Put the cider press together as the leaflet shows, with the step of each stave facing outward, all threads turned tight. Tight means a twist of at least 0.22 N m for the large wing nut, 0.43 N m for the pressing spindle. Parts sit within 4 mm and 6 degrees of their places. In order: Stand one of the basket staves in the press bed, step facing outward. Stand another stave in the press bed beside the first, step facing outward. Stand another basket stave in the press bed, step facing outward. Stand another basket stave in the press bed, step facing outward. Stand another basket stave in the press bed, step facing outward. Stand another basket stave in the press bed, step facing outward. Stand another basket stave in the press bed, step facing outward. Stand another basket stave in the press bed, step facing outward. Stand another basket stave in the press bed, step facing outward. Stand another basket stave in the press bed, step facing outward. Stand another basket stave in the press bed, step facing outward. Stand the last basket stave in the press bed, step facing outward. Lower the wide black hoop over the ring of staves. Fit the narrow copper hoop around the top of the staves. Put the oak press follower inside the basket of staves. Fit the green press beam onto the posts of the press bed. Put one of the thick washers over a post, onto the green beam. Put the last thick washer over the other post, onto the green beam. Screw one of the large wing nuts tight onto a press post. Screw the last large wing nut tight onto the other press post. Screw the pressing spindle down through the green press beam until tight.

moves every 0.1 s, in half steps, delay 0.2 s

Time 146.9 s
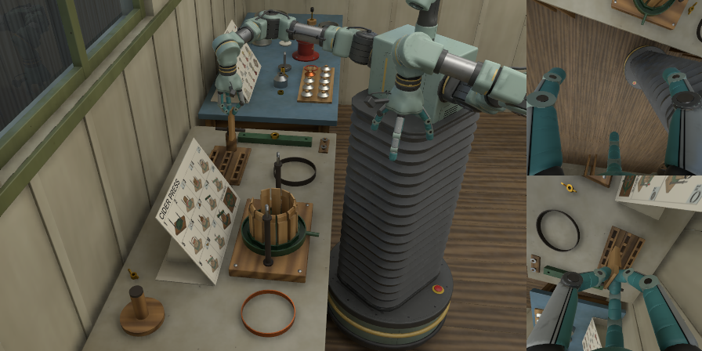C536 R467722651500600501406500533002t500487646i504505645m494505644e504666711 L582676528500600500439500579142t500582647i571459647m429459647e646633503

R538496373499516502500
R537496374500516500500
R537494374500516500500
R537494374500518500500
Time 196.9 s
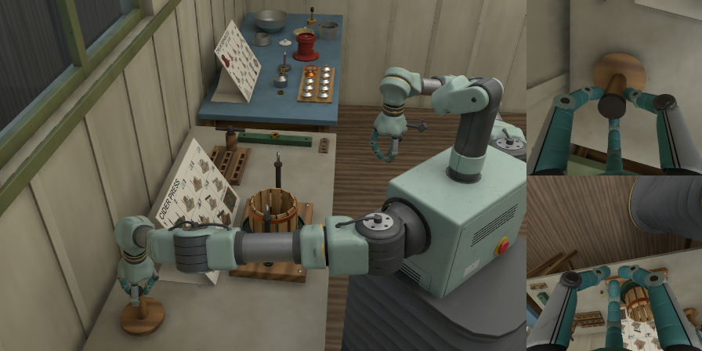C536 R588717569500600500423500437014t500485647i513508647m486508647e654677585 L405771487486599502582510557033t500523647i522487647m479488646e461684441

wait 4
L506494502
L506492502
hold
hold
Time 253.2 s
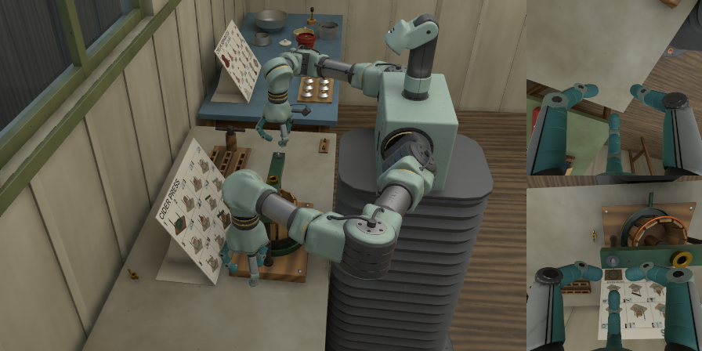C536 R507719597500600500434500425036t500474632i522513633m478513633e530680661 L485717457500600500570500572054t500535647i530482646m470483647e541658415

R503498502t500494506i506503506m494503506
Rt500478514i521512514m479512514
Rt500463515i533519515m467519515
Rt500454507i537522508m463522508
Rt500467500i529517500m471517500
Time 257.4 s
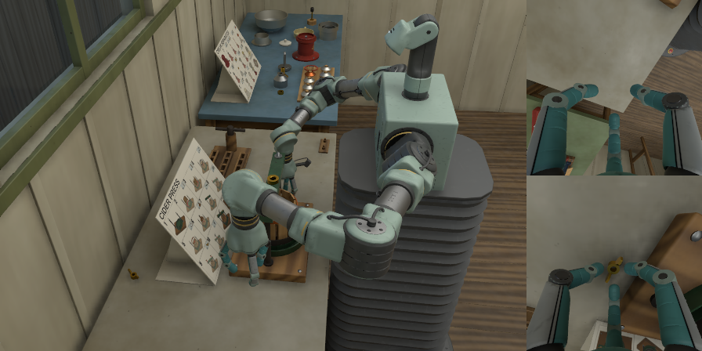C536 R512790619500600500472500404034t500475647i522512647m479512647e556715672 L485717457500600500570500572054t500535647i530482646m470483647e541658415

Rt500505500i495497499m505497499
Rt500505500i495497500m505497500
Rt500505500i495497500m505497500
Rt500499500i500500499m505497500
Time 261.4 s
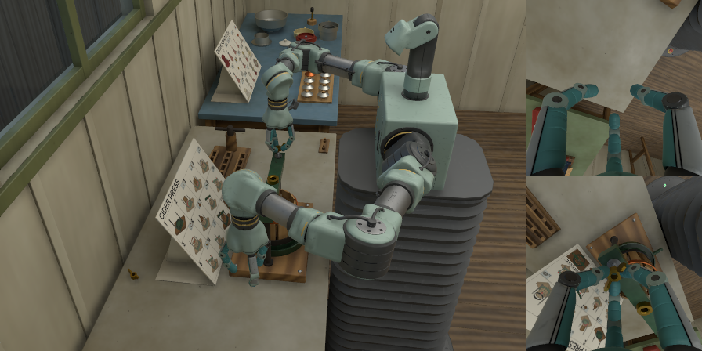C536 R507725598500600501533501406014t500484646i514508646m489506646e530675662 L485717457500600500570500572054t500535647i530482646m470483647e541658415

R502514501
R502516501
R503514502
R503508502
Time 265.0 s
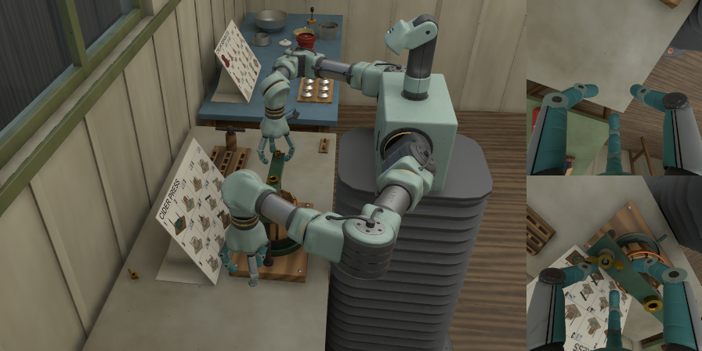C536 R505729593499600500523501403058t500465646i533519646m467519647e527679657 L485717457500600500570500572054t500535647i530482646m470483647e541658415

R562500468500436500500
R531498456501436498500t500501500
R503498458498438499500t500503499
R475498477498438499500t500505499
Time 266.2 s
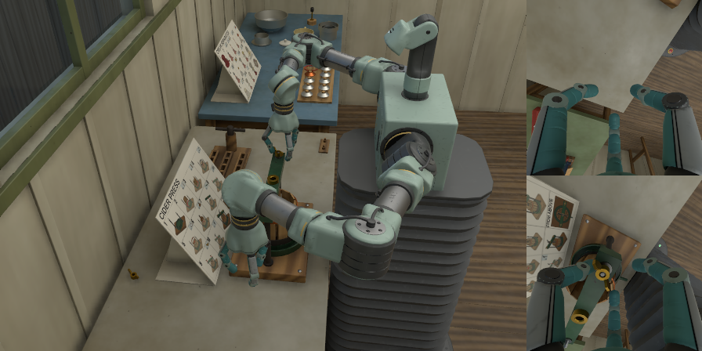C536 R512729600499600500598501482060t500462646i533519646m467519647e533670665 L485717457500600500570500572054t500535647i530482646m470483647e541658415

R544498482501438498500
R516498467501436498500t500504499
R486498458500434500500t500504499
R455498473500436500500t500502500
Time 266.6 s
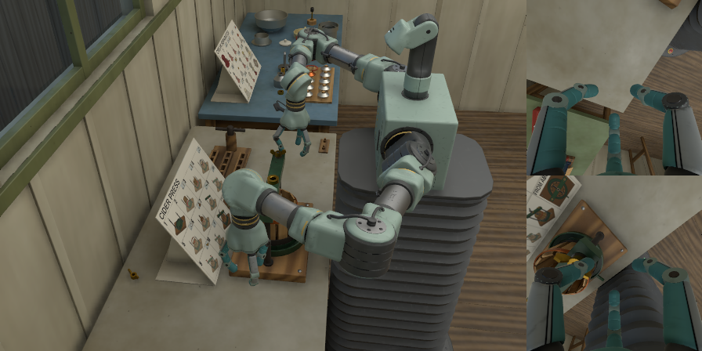C536 R521729602500600500598501520061t500460647i533519646m467519647e539668670 L485717457500600500570500572054t500535647i530482646m470483647e541658415

R436498494500436500500
R432500528500436500500
R443500553499436502500t500497501
R467500572499436502500
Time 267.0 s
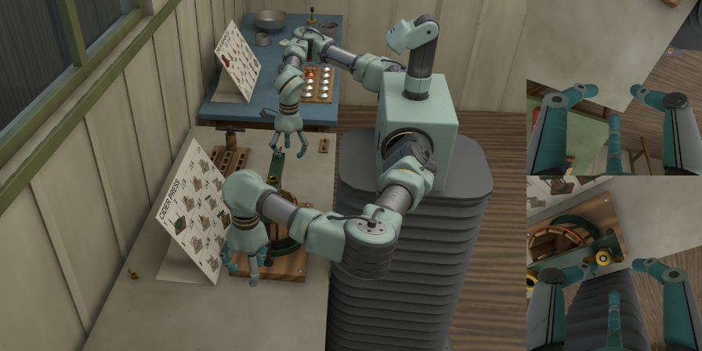C536 R513729598500600500583500556058t500464646i533519646m467519647e534665665 L485717457500600500570500572054t500535647i530482646m470483647e541658415

R494498574499436502500t500498500
R522498559500436500500
R538498536500436500500
R540498502500436500500
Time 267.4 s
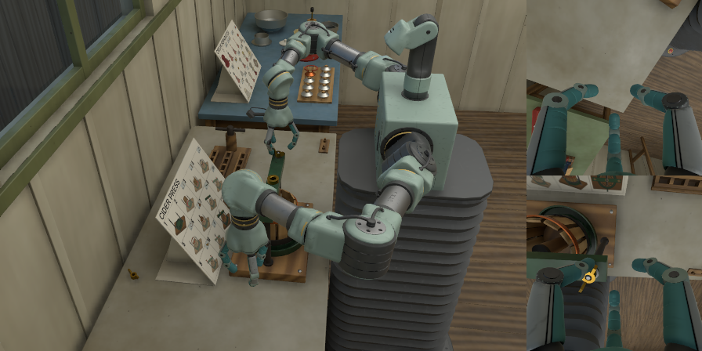C536 R508730609500600499555501584062t500459647i533519646m467519647e540662670 L485717457500600500570500572054t500535647i530482646m470483647e541658415

R534498473500436500500t500504499
R509498450500436500500
R483500441500436500500t500501500
R450500450500436500500
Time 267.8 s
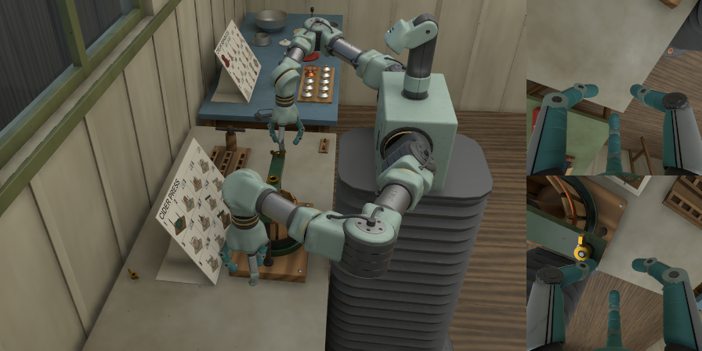C536 R513730610500600499520501598059t500463646i533519646m467519647e544661673 L485717457500600500570500572054t500535647i530482646m470483647e541658415

R429500469500436500500t500497501
R422498499500436500500
R432498528500440500500t500497501
R461498548499458502500
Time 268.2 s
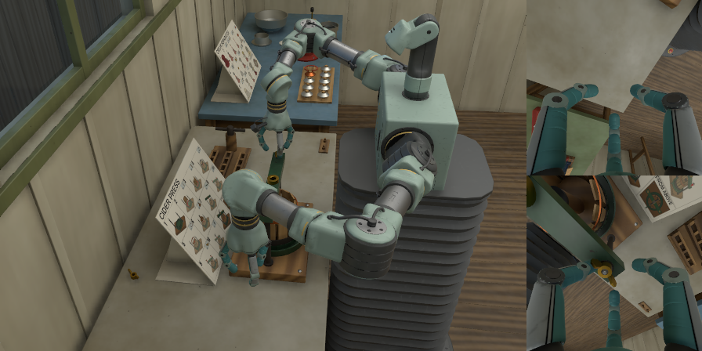C536 R504730602501600499480501598059t500463646i533519646m467519647e535659665 L485717457500600500570500572054t500535647i530482646m470483647e541658415

R496498558
R528498551t500503500
R548498536t500504499
R556498510t500504499
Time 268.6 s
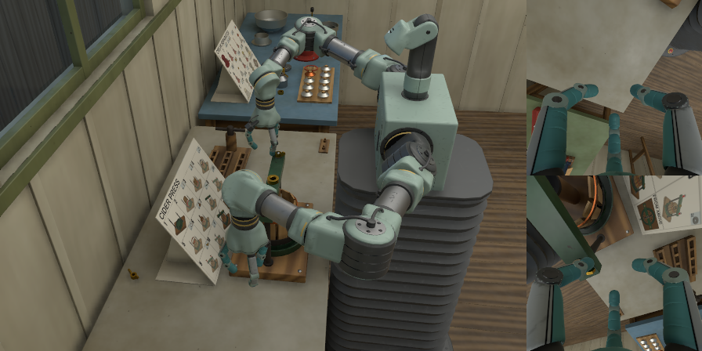C536 R498730609501600499458501591062t500458647i533519646m467519647e536657666 L485717457500600500570500572054t500535647i530482646m470483647e541658415

R555498492t500503499
R540498484
hold
R508500496
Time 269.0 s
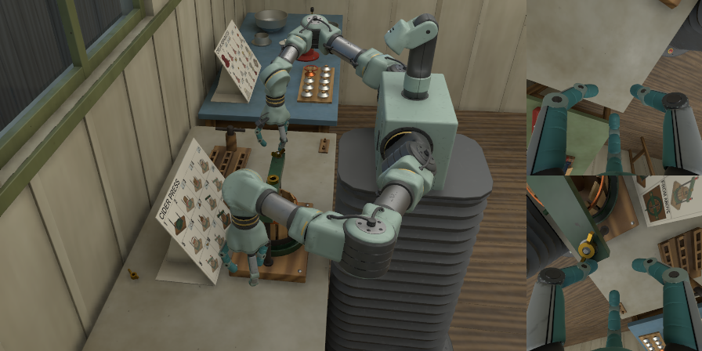C536 R506730611500600499458501591058t500465646i533519646m467519647e541657671 L485717457500600500570500572054t500535647i530482646m470483647e541658414

Rt500497501
Rt500496501
R504500498t500495501
R508500486t500495501
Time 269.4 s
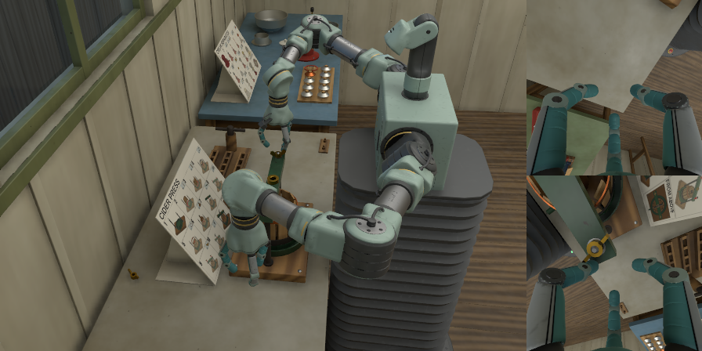C536 R508730610500600499458501591057t500466646i533519646m467519647e541657671 L485717457500600500570500572054t500535647i530482646m470483647e541658415

R511500474t500494501
R507498466t500494501
R503498465t500493501
R496498468t500492501
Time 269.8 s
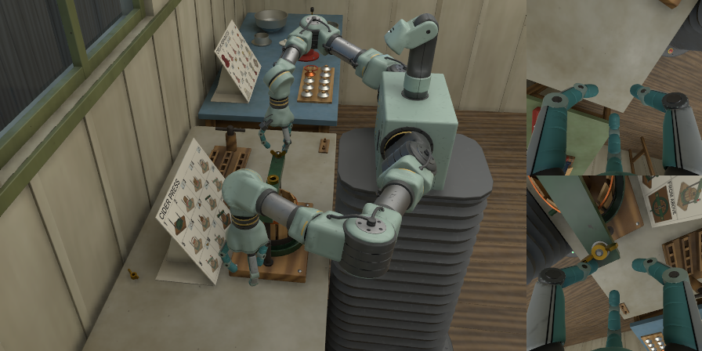C536 R508730608501600499458501591058t500465646i533519646m467519647e540657670 L485717457500600500570500572054t500535647i530482646m470483647e541658415

R492498473t500489502
R487498474t500486502
R484498474t500484503
R481496475t500482503
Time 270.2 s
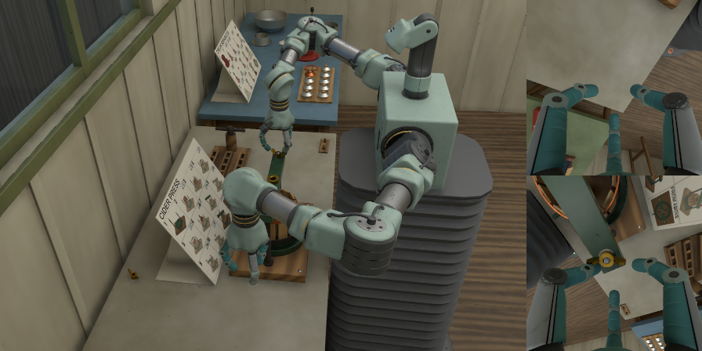C536 R508730605501600499458501591054t500470645i533519646m467519647e537657667 L485717458500600499570500572054t500535647i530482646m470483647e541658415

R481496475t500480503
Rt500478503
Rt500477503
R483496478t500475503
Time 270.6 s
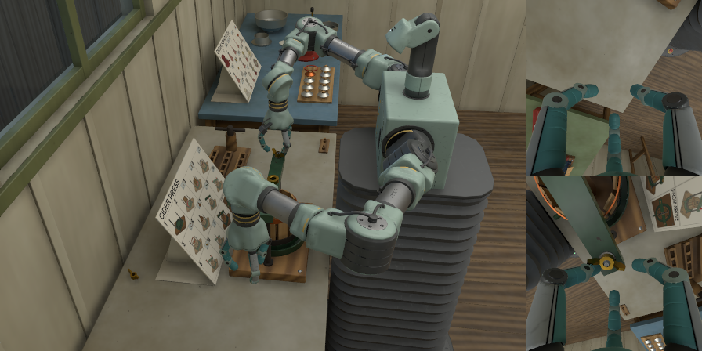C536 R508730604502600499457502590055t500470645i533519646m467519647e536657666 L485716458500600499570500572054t500535647i530482646m470483647e541658415

Rt500474502
Rt500473502
Rt500472502
R488496479t500489503i497498500m504498500 L501502491502496501500t500496500i497502500m504502500
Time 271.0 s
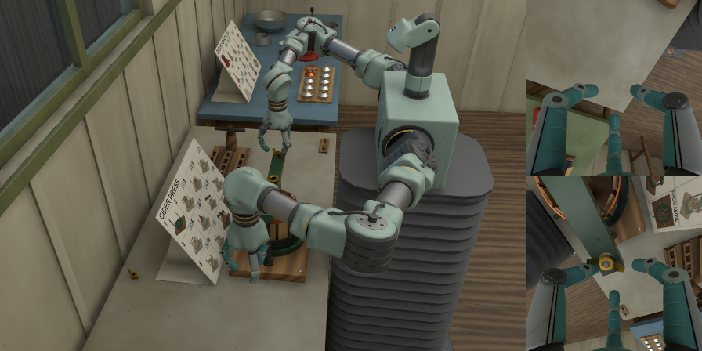C536 R507730604502600499456502590056t500468646i533519646m467519647e535657665 L485717458500600499570500572054t500535647i530482646m470483647e541658415

R498488486t500497502i496498501m505497500 L509510477500478500500t500496499i496503499m505503499
R508476496t500499501i496498500 L519520462498454499500t500487496i485509495m516509494
R507454500t500499500i498499499m502499499 L528530449498432499500t500497499i497502499m504502499
R504430501502504501500t500497500i498499500m501499500 L535532444496420499500t500490497i488507495m512507495
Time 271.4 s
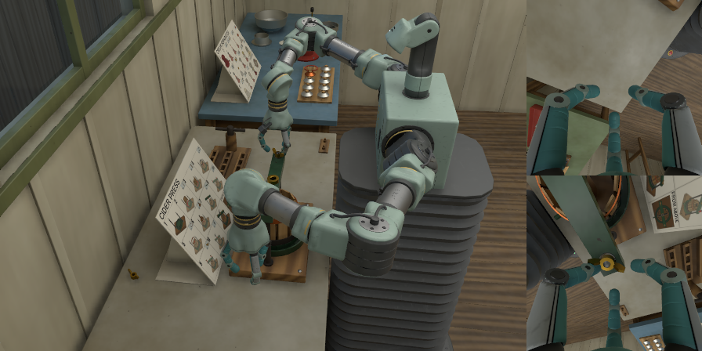C536 R508730604501600499456502590050t500470646i530517647m471517647e535657665 L486717456500600499564500576045t500531646i527485646m474485646e542659414

R500422503500502500500 L539532444496414499500t500505502i505497503m493496503
R498426506498498496500 L539530444494412498500t500505502
R500450507 L538530446497412498500
L538532446498412496500
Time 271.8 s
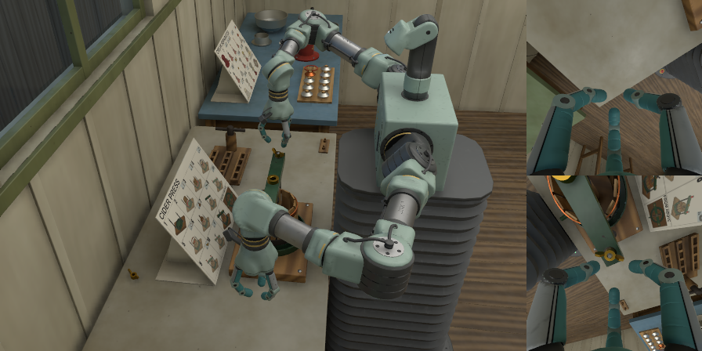C536 R508719603501600499457501590049t500468646i528516647m472516647e538652666 L491724445502600498521502598033t500526645i520488645m480488644e549665410

Rt500501500 L536534445498412496500
L536534442496412495500i501499500
L536534442498412496500
L538532443498412496500
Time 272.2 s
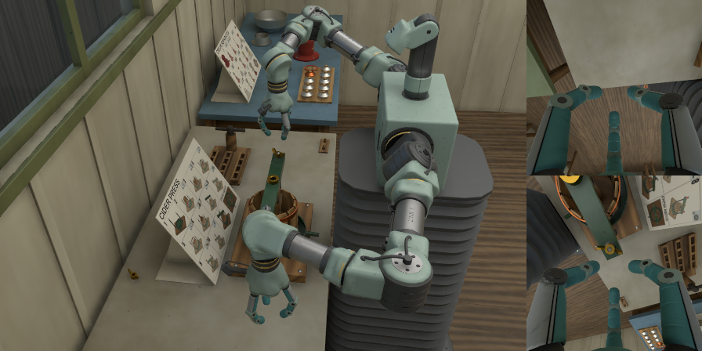C536 R507715604502600498456503590048t500468646i528516647m472516647e540648666 L497730436505600498468503595043t500530646i525486647m474485646e557672407

L539532444499412494500
L538532443499412494500
L538532443501412496500e542530496
L536534442501412496500e544534497
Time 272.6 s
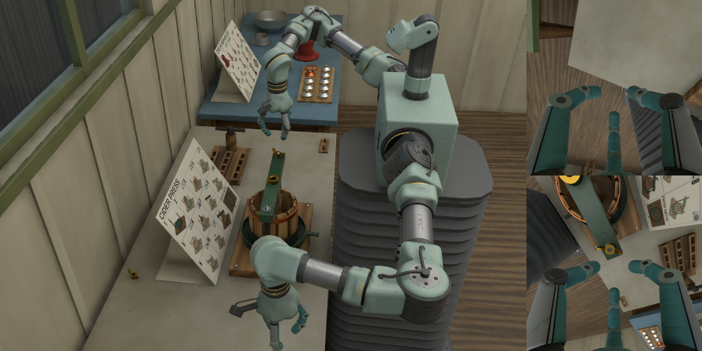C536 R508715604502600498456502590048t500468646i528516647m472516647e540648666 L504736426509600501424506565044t500530646i526485647m474485646e565678405

R502498501 L538534443502412497500e544542499
L539534442502414497500
L539532442502414497500
L539532442502414497500
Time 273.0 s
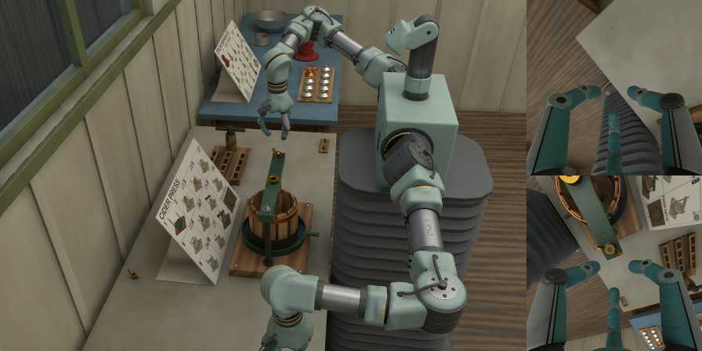C536 R507715604502600498456502590048t500468646i528516647m472516647e540649666 L510743415509599508402508516044t500530646i526485647m474485646e574684404

L539532444502412497500e541544507
L539534444503412500500
L539534444503412500500
L538534443503412500500
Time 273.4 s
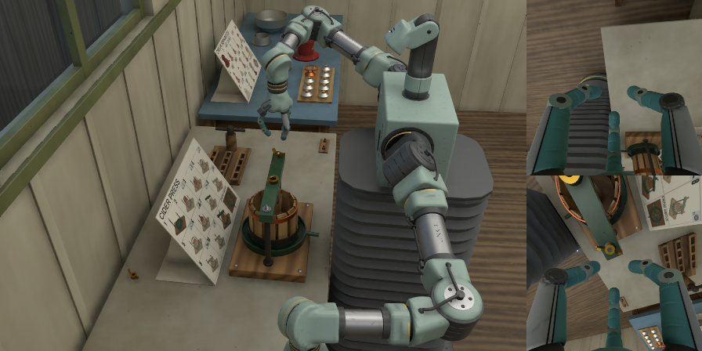C536 R507715604502600498456502590048t500468646i528516647m472516647e540648666 L516749405505599513407510464044t500530646i526485647m474485646e582690405

L538532443503412500500e537548516
L539532444504414501500e535554520
L539532444503414502500e533558523
L539534444503412502500e532544520
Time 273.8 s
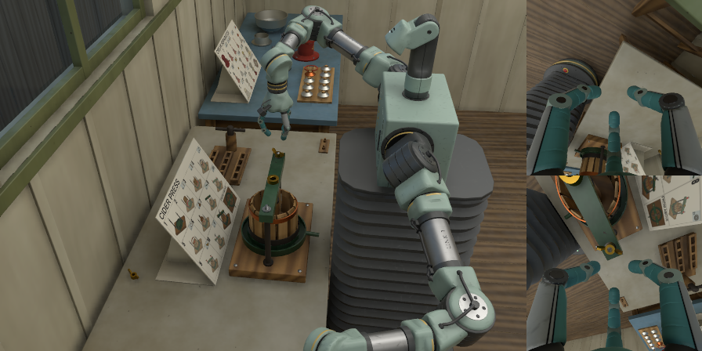C536 R507715604502600498456502590048t500468646i528516647m472516647e540648666 L522756395497599516439511421044t500530646i526485647m474485646e590699407

L539534444503412502500e531536519
L539534444503412502500e530528516
L539532444502412504500e529530518
L539534444500412503500e527526517
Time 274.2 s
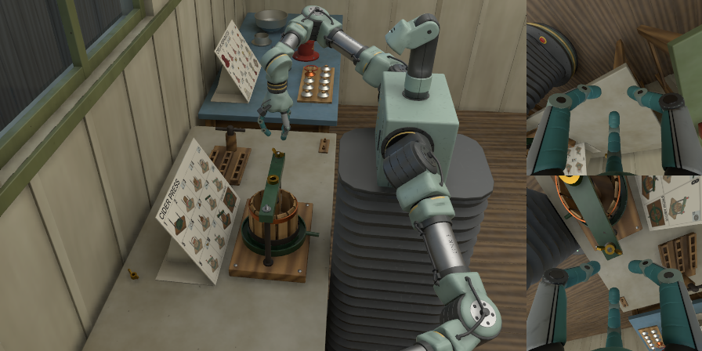C536 R507715604502600498456502590048t500468646i528516647m472516647e540648666 L528762385487598515488513402044t500530646i526485647m474485646e596707411

L539532444500412503500e525526517
L538532446499414504500e521522515
L535530451499420504500e520518514
L530526457499430504500e516510509
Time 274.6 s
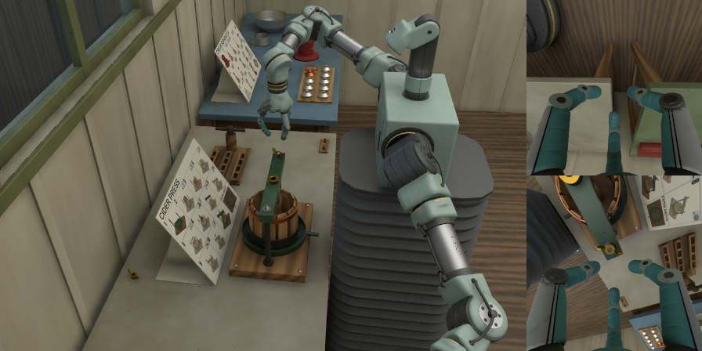C536 R507715604502600498456502590048t500468646i528516647m472516647e540648666 L535769374480598507540515409044t500530646i526485647m474485646e601712414

L521516473500454503500
L512506486499476502500
hold
hold
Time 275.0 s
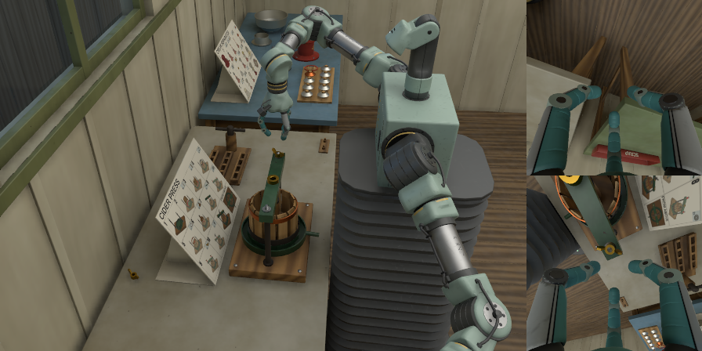C536 R507715604502600498456502590048t500468646i528516647m472516647e540649666 L539773367476597499570516431044t500530646i526485647m474485646e605715416

hold
hold
hold
L502496504
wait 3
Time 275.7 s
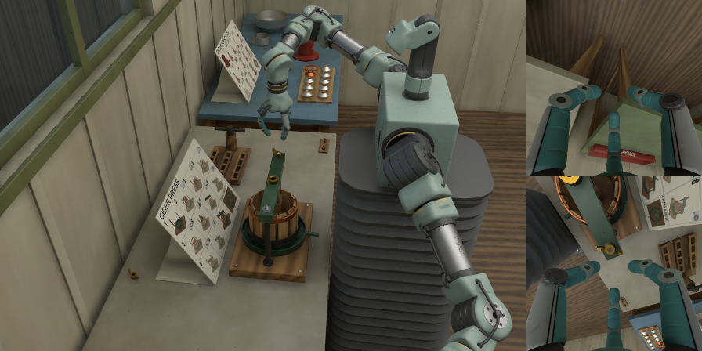C536 R507715604502600498456502590048t500468646i528516647m472516647e540648666 L539773367476597498571516432044t500530646i526485647m474485646e605715416

hold
B499501497
B497504490
B494507483
B492509476
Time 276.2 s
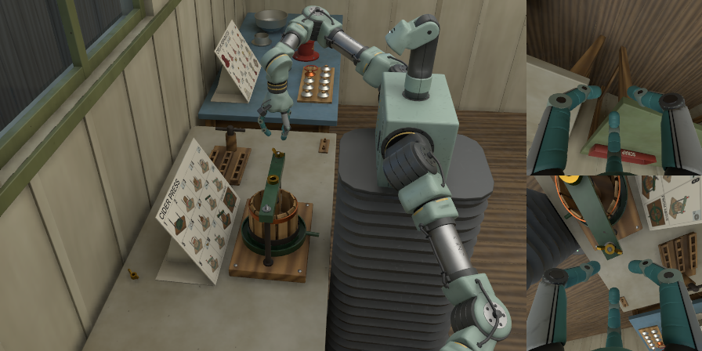C536 R508715604502600498457502590048t500468646i528516647m472516647e540648666 L538773367476597498571516431044t500530646i526485647m474485646e605715416

B490512469
B488515462
L502496501 B486518456
B484520449
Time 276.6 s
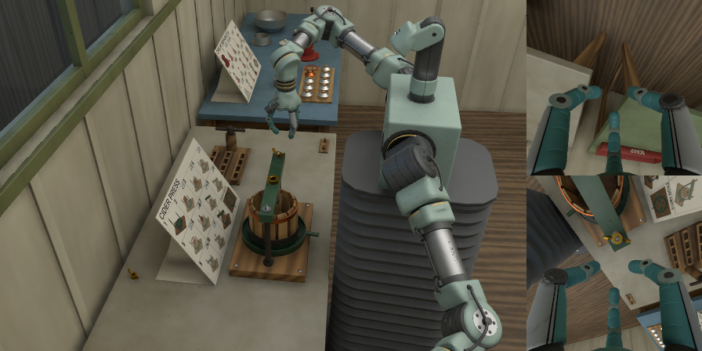C536 R515715606502600498464502593048t500468646i528516647m472516647e550648666 L528773368476597500565516426044t500530646i526485647m474485646e599715412

B483522443
B481525438
B479527434
B478529429
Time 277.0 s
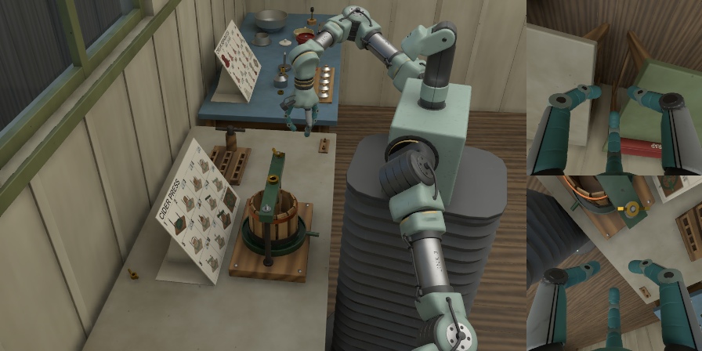C536 R530715609502600498478502598048t500468646i528516647m472516647e573648663 L506773371476597503553516417044t500530646i526485647m474485646e584715404

B477530424
B476532421
B475533418
B475534416
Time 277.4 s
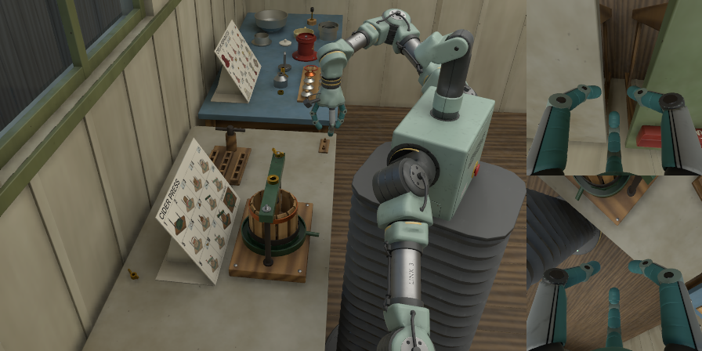C536 R552715608501600498499502600048t500468646i528516647m472516647e603648653 L478773381478597508535516408044t500530646i526485647m474485646e562715397

B474535413
B474536412
B474536412
B474536412
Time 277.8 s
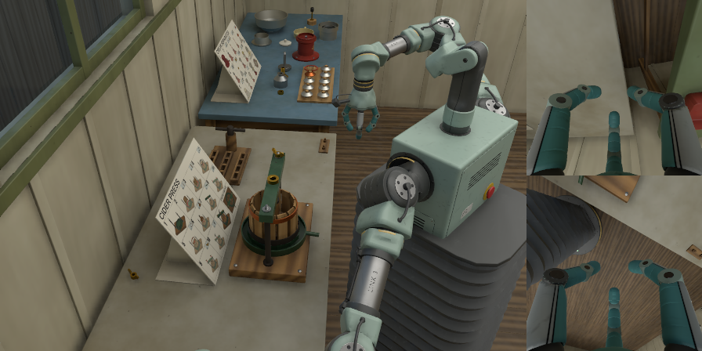C536 R576715602501600497524503597048t500468646i528516647m472516647e636648633 L449773400480597513511516402044t500530646i526485647m474485646e534715395

B473536412
B474535413
B475534416
B475533418
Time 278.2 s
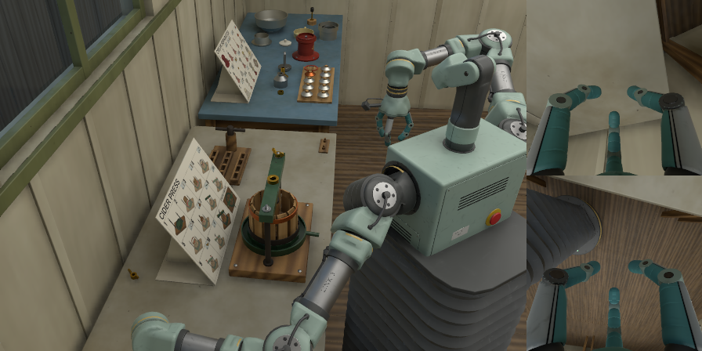C536 R598715590500600497548502588048t500468646i528516647m472516647e664649604 L424773426484597518486516402044t500530646i526485647m474485646e505715400

B476532420
B477531424
B478529428
B479527433
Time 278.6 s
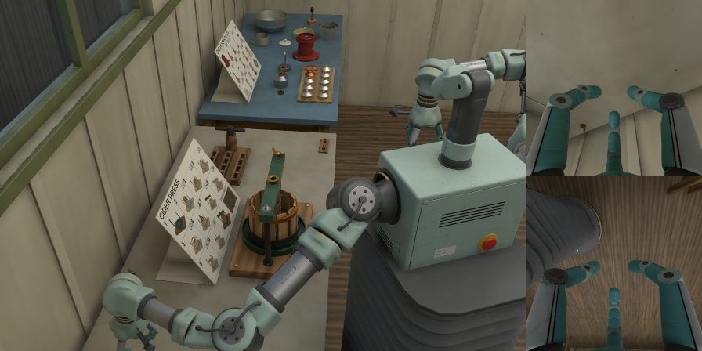C536 R615715574499600497567502574048t500468646i528516647m472516647e684649571 L408773455489597521463516408044t500530646i526485647m474485646e480715411

B481525437
B482523443
B484520449
B486518455
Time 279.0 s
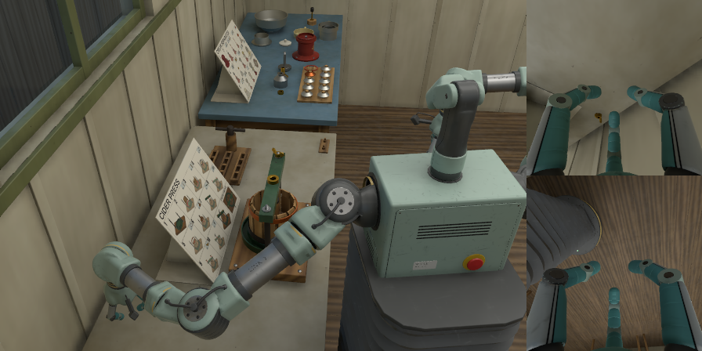C536 R626715558499600498580502560048t500468646i528516647m472516647e693649542 L400773481493597523447516417044t500530646i526485647m474485646e462715425

B488515461
B490513468
B492510475
B494507482
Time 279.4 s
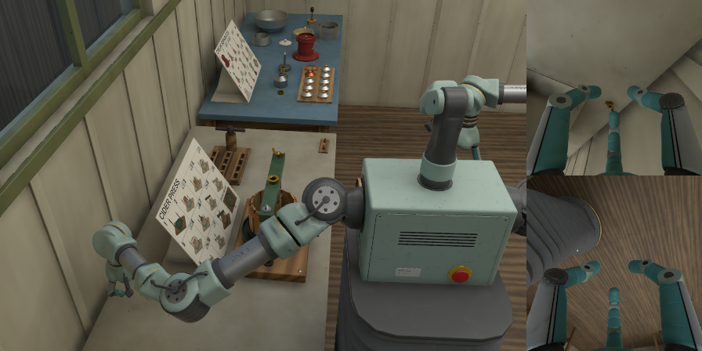C536 R632715546499600498587502549048t500468646i528516647m472516647e696649520 L397773499496597523437516424044t500530646i526485647m474485646e452715436

B496504489
hold
hold
hold
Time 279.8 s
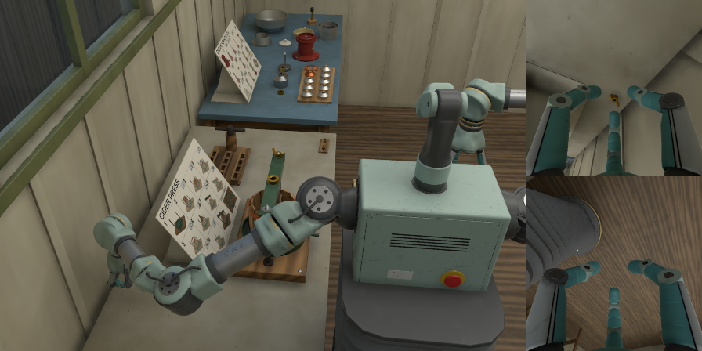C536 R633715542499600498589502545048t500468646i528516647m472516647e697649511 L397773506497597524433516427044t500530646i526485647m474485646e448715441

hold
hold
L493514524
L485530553
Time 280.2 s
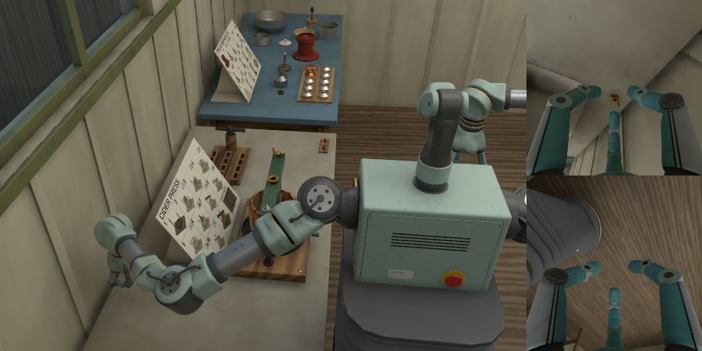C536 R633715542498600498589502545048t500468646i528516647m472516647e696649511 L397773506497597524433516427044t500530646i526485647m474485646e447715441

L478544580
L475548588
L476548586
L477542577502500501500e500512610
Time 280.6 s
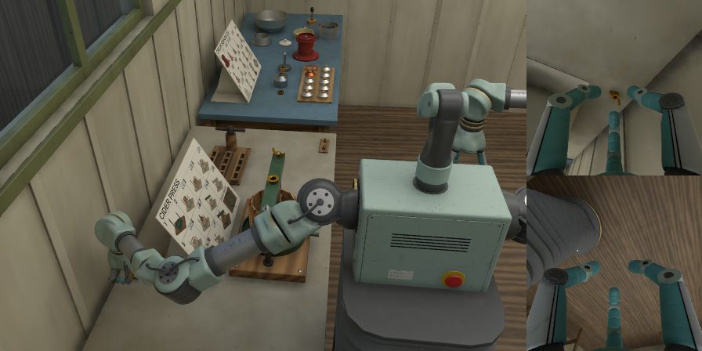C536 R633715542499600498589502545048t500468646i528516647m472516647e696648511 L394779515498597524433516427044t500530646i526485647m474485646e446716449

L485526548e504510578
L494510523e503506541
hold
hold
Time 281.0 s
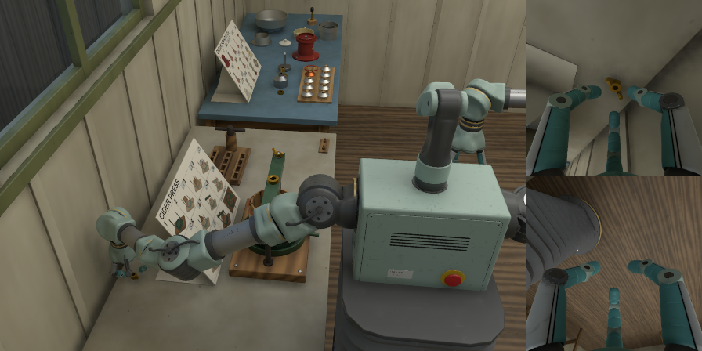C536 R633715542499600498589502545048t500468646i528516647m472516647e696648511 L391787528498597524433516428044t500530646i526485647m474485646e445717468

hold
hold
hold
L503510500t500496500i496503500m504502500
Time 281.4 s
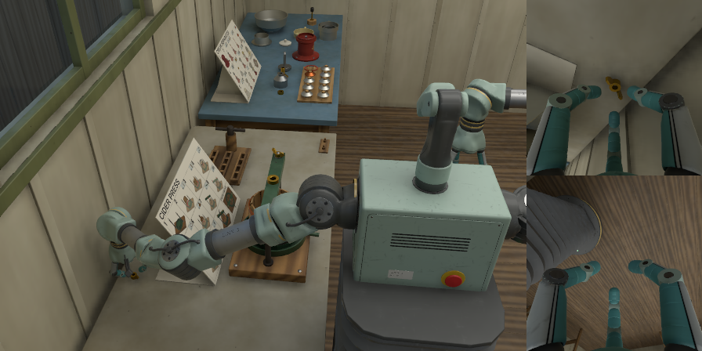C536 R633715542498600498589502545048t500468646i528516647m472516647e697648511 L390787528497597524433516428044t500530646i526485647m474485646e445718469

L503524500
L504536498t500496500i496503500m504502500
L502536497t500496500i495502500m504502500
L501524498t500496500i495502500m504502500
